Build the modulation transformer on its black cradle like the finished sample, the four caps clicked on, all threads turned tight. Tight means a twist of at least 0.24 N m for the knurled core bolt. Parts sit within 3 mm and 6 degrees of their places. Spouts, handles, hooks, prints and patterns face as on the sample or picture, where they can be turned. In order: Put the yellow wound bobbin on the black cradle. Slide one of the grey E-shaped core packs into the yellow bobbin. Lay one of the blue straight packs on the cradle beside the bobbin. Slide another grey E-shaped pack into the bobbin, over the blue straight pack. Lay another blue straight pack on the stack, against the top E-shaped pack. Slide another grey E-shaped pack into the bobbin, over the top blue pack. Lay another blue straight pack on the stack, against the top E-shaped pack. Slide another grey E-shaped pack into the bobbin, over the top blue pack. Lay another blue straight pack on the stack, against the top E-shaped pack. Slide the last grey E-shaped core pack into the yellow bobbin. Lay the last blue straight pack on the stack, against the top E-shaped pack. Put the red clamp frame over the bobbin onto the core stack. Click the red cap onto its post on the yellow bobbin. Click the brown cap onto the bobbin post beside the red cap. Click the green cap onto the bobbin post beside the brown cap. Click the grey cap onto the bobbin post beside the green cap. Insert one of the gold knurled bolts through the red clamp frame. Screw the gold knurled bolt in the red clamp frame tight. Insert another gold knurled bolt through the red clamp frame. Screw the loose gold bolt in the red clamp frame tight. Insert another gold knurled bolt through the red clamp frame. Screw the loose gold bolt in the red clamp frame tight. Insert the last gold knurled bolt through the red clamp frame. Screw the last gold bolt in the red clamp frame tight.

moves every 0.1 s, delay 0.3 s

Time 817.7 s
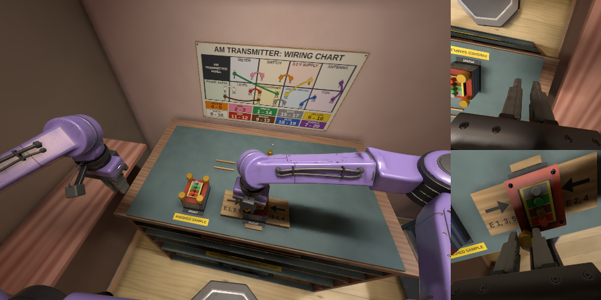C548 R518642315500600500596500471023e597570294 L422619319500600500402500518017e367575256 E505548

R499500500500581500500
R499500500500581500500e490477499
R499500500500582500500
R499500500500582500500e488475498
R499500500500582500500
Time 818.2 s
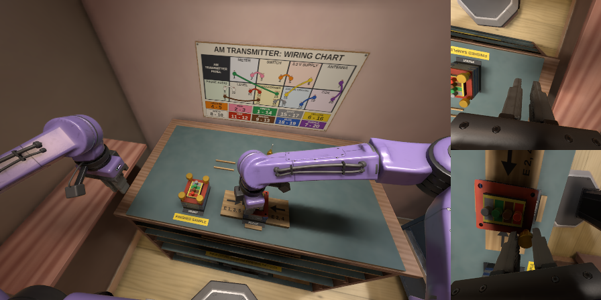C548 R517642314500600500505500400023e594561294 L422619319500600500402500518017e367575256 E505548

R499501500500582500500e486473496
R499501500500582500500
R500500500500582500500e482473494
R500500500500581500500
R500500500500581500500e479473493
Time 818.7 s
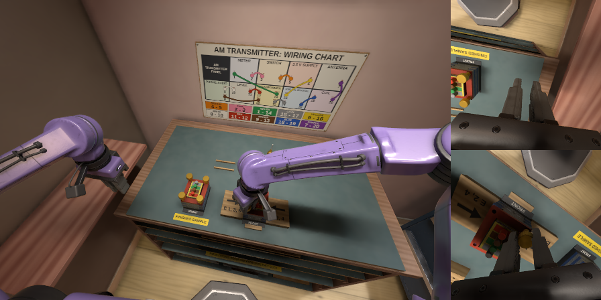C548 R517643314500600500412500453023e589550293 L422620319500600500402500518017e367575256 E505548

R500500500500581500500
R500500500500582500500e473472490
R500500501500569500500
R500500501500545500500
hold
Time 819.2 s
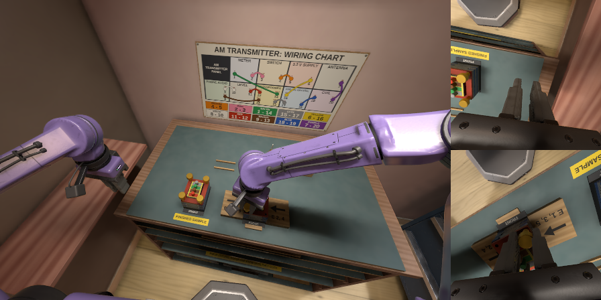C548 R517643314500600500419500558023e581539290 L422620319500600500402500518017e367575256 E505548

hold
hold
hold
R501500500500500500510
R501500500500500500507
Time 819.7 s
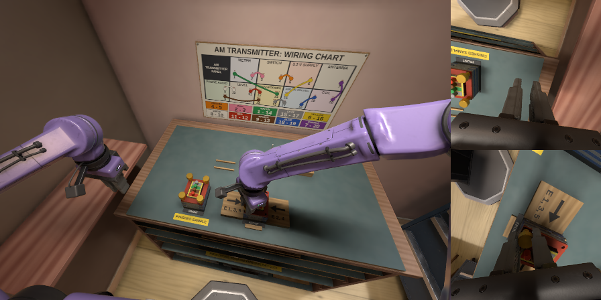C548 R517642314500600500457500591023e574532288 L422619319500600500402500518017e367575256 E505548

hold
hold
R500500500500496500500
R500500500500475500500e511510505
R500500500500451500500
R500500500500432500500e527527510
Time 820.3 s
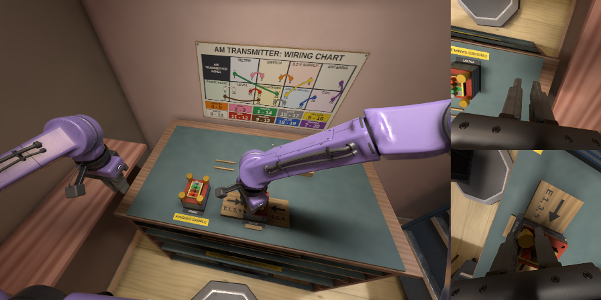C548 R518642314500600500458500591030e575532287 L422619319500600500402500518017e367575256 E505548

R500500500500423500500
R500500500500421500500e527532510
R500500500500420500500
R500500500500420500500e522531507
R500501500500420500500
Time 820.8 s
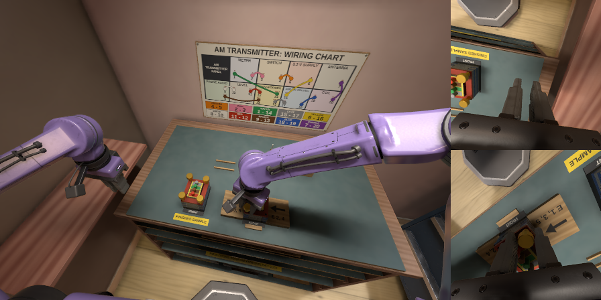C548 R518642314500600500413500550030e581538290 L422619319500600500402500518017e367575256 E505548

R500500500500420500500e517530505
R500500500500420500500
R500500500500420500500e513529504
R500501500500420500500
R500500500500420500500e511527502
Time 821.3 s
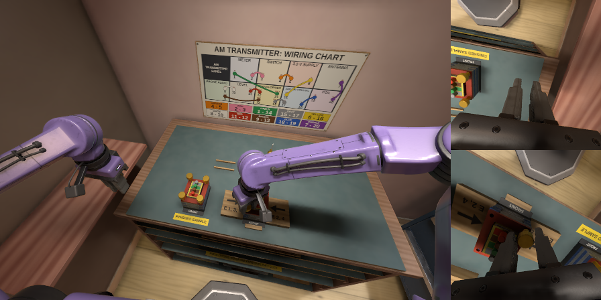C548 R517642314500600500417500445030e590550293 L422619319500600500402500518017e367575256 E505548

R500500500500419500500
R500500500500419500500e509525501
R500500500500419500500
R500500500500420500500e508524500
R500500500500420500500
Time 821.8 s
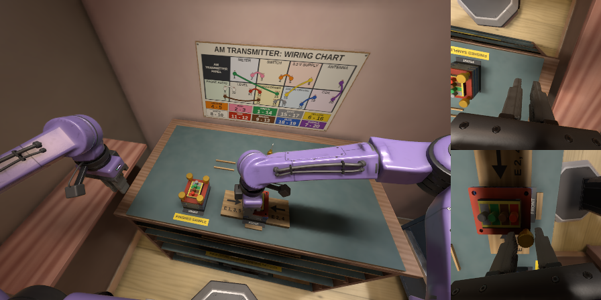C548 R517642314500600500500500400030e595561294 L422619319500600500402500518017e367575256 E505548

R500500500500420500500e505525500
R500500500500420500500
R501500500500420500500e504525499
R501501500500420500500
R500501500500420500500e504523498
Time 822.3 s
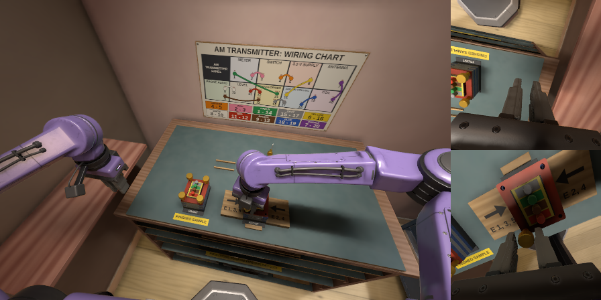C548 R517642314500600500590500456030e597569294 L422619319500600500402500518017e367575256 E505548

R500500500500424500470
R500500500500444500500
R500500500500468500500
hold
R500500500500501500500e502504499
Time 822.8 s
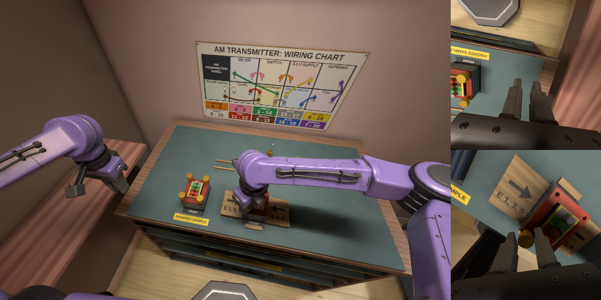C548 R517642314500600500580500560029e598578294 L422619319500600500402500518017e367575256 E505548

R500500500500524500500e501496500
R500500500500549500500
R500500500500569500500e499482501
R500500500500578500500
R500500500500581500500e498481501
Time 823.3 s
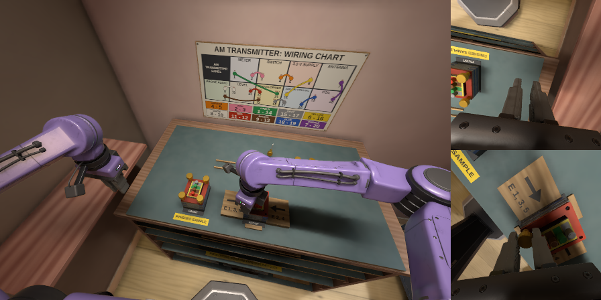C548 R517642314500600500556500583023e598580294 L422619319500600500402500518017e367575256 E505548

R500500500500581500500
R500500500500582500500e498479500
R500500500500581500500
R500500500500582500500e494478500
R500500500500582500500e493478500
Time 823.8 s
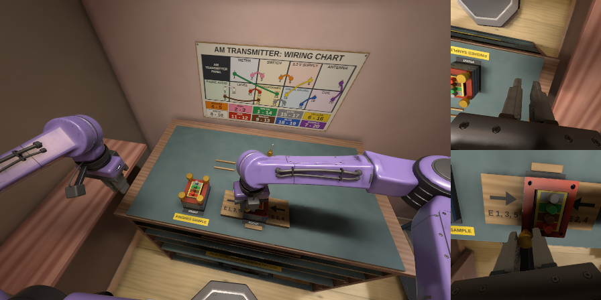C548 R518643315500600500600500496023e597573294 L422620319500600500402500518017e367575256 E505548

R500500500500582500500
R500500500500581500500e492476499
R500500500500581500500e490476499
R500500500500582500500e490476498
R500500500500582500500e488475498
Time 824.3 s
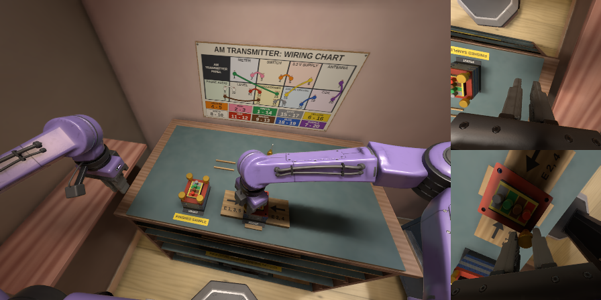C548 R518643315500600500550500413023e595563294 L422619319500600500402500518017e367575256 E505548

R500500500500582499500
R500500500500581499500e485473497
R500500500500581500500
R500500500500582500500e482473495
R500500500500582500500
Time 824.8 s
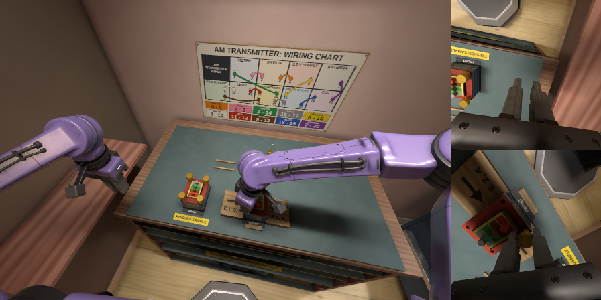C548 R518643314500600500435500424023e591553293 L422619319500600500402500518017e367575256 E505548

R500500500500582500500e478472493
R500500500500581500500
R500500500500581500500e474473490
R500500500500577500500
R500500500500557500500
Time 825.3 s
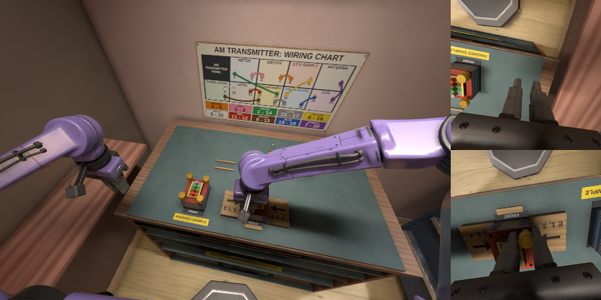C548 R517643314500600500403500526023e584542291 L422620319500600500402500518017e367575256 E505548

R500500500500533500500
hold
hold
hold
hold
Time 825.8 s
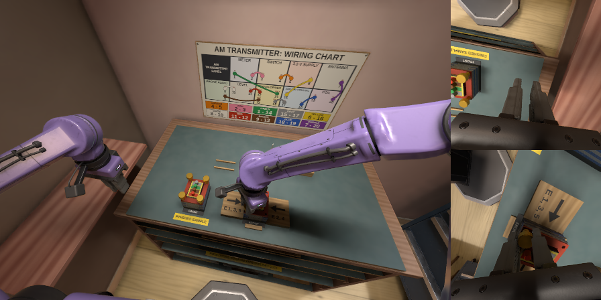C548 R518642314500600500462500592023e574532287 L422619319500600500402500518017e367575256 E505548

R500500500500500500510
R500500500500500500507
hold
hold
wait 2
R500500500500486500500e509507504
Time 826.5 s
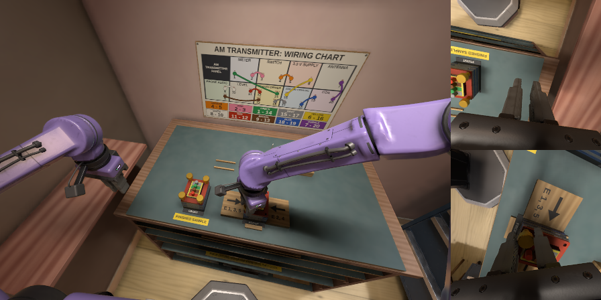C548 R517642314500600500465500594028e574531287 L422619319500600500402500518017e367575256 E505548

R500500500500463500500
R501500500500439500500e526525511
R501500500500426500500
R501500500500420500500e528531510
R501500500500419500500
R500500500500419500500e523532508
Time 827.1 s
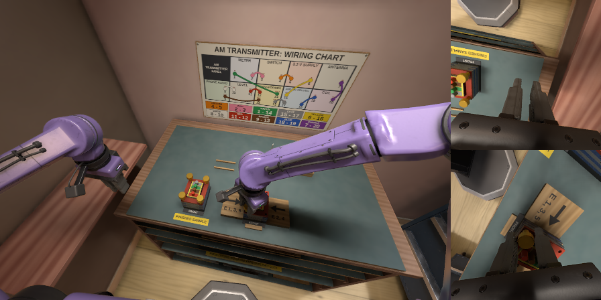C548 R517643314500600500439500579030e578535289 L422619319500600500402500518017e367575256 E505548

R500500500500419500500
R500500500500419500500e518531506
R500500500500419500500
R500500500500419500500e514529504
R500500500500419500500
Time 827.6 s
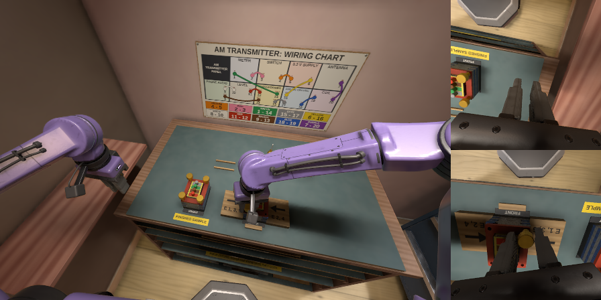C548 R517643314500600500402500481030e588547292 L422619319500600500402500518017e367575256 E505548

R500500500500419500500e511529503
R501500500501418500500
R501501500501418500500e510527501
R500501500500418500500
R500501500500419500500e506525501
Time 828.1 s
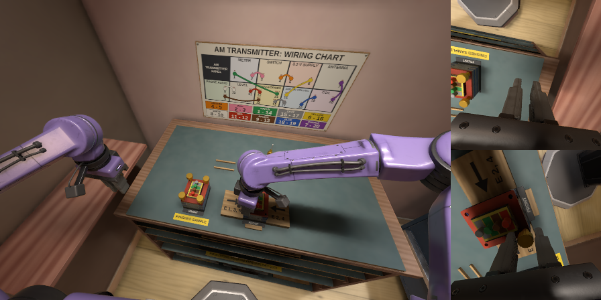C548 R517643314500600500474499403030e593557294 L422619319500600500402500518017e367575256 E505548

R500500500500419500500
R500500500500419500500e505524500
R500500500500419500500
R500500500500419500500e506526499
R500499500500419500500
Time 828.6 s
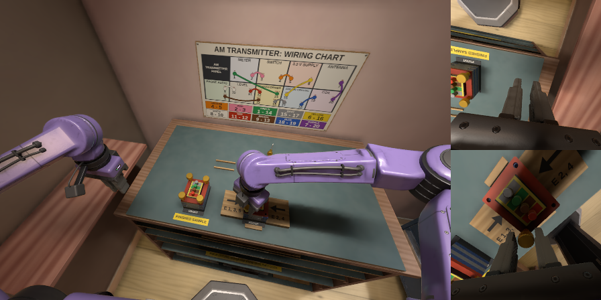C548 R517643314500600500576500435030e596567294 L422619319500600500402500518017e367575256 E505548

R500500500500418500500e504525498
R500500500500418500500
R500500500500432501470
R500500500500456501500
hold
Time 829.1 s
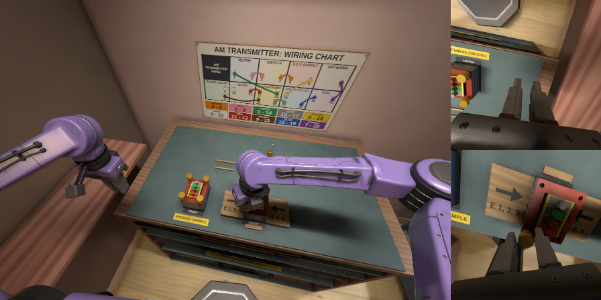C548 R517643314500600500596500529030e598576294 L422619319500600500402500518017e367575256 E505548

R500500500500493500500
R500500500500512500500e500501500
R500500500500537500500
R500500500500561500500e500487501
R500500500500575500500
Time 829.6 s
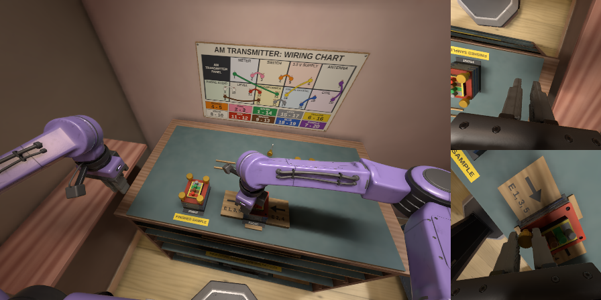C548 R518643314500600500553500585023e598581294 L422620319500600500402500518017e367575256 E505548

R500500500500580500500e499480501
R500500500500581500500
R500500500500581500500e496480501
R500500500500581500500
R500500500500581500500e496479500
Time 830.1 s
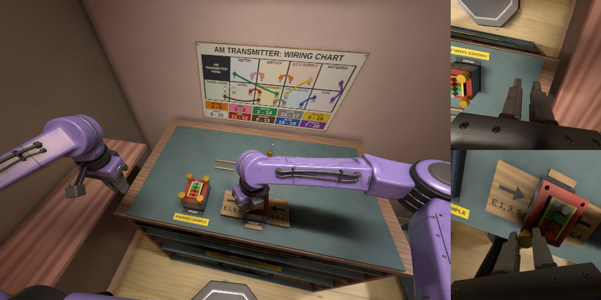C548 R517643315500600500596500528023e598575294 L422619319500600500402500518017e367575256 E505548

R500500500500582500500
R500500500500582500500e493479500
R500500500500582500500
R500500500500581500500e491477499
R500500500500581500500e489476499
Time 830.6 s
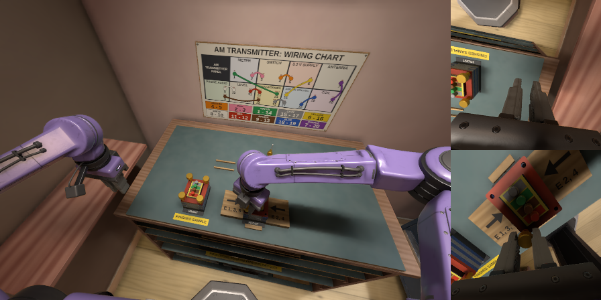C548 R518643315500600500576500434023e596567294 L422619319500600500402500518017e367575256 E505548

R500500500500582500500
R500500500500582500500e487474498
R500500500500582500500e486474497
R500500500500581500500
R500500500500582500500e482474496
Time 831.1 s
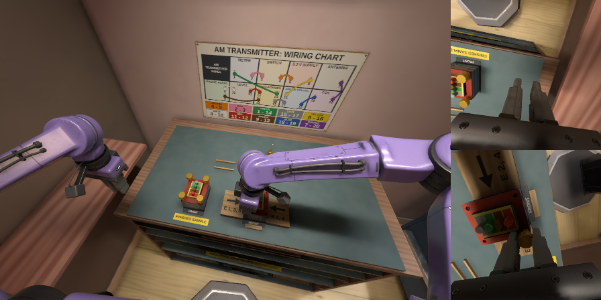C548 R518643315500600500474500403023e593557294 L422619319500600500402500518017e367575256 E505548

R500500500500582500500
R500500500500582500500e480473494
R500500500500581500500
R500500500500581500500e475472492
R500500500500581500500
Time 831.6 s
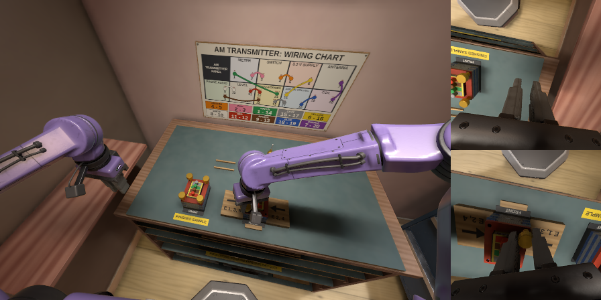C548 R518643314500600500400500493023e587546292 L422619319500600500402500518017e367575256 E505548

R500500500500568500500e476477491
R500500500500545500500
hold
hold
hold
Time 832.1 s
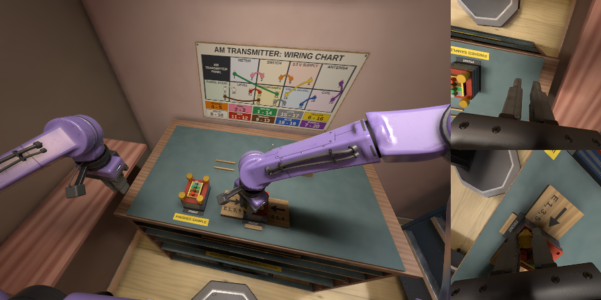C548 R517643314500600500448500586023e577534289 L422620319500600500402500518017e367575256 E505548

hold
R500500500500500500510
R500500500500500500507
hold
hold
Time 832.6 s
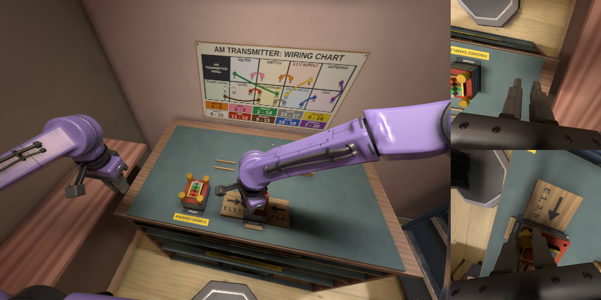C548 R517643314500600500465500594023e575533288 L422619319500600500402500518017e367575256 E505548

R501500500500496500500
R501500500500477500500
R500500500500454500500e518517507
R500500500500436500500
R500500500500428500500e527529510
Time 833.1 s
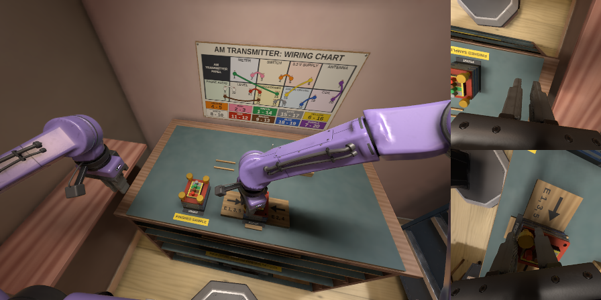C548 R517643314500600500465500594030e575533288 L422619319500600500402500518017e367575256 E505548

R500500500500425500500
R500500500500425500500e523530508
R500500500500424500500
R500500500500425500500e519529506
R500500500500425500500
